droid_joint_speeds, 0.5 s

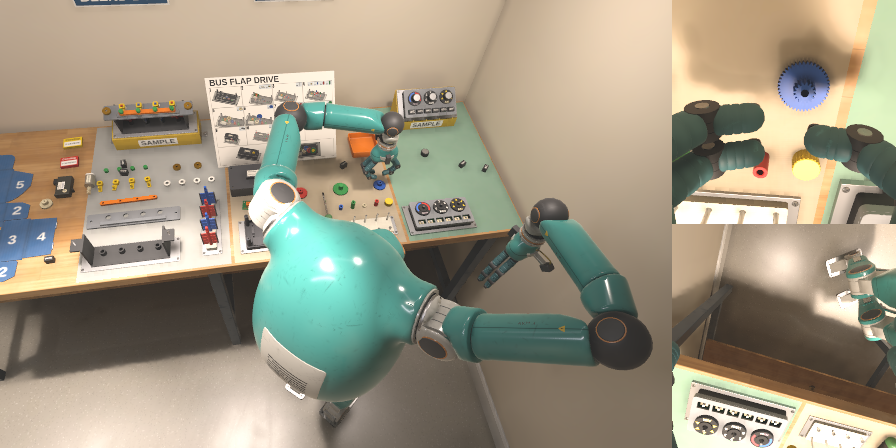R joints 2 132 20 126 -49 75 62, 290 -301 245, 0 0 -100, -93 36 0, 126, tips 0 -75 146, 12 74 147, -12 74 147. L joints 81 53 -69 94 -93 88 15, 482 176 65, -2 0 -100, 74 -67 -2, 21, tips 0 20 129, 12 -19 130, -12 -18 130. Torso joints 485. Base. Camera -443 -192 1217, 49 26 -83, 58 -81 8

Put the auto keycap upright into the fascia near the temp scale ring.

[0.00, 0.00, 0.00, 0.00, 0.00, 0.00, 0.00, 0.00, 0.000, 0.000, 0.000, 0.000, 0.000, 0.000, 0.000, 0.000, 0.000, -0.17, 0.38, 0.01, -0.01, 0.00, -0.11, -1.82, 0.83, 0.000, -0.003, 0.002, 0.000, -0.001, 0.003, 0.000, -0.001, 0.001, 0.000, 0.000, 0.000, 0.000]
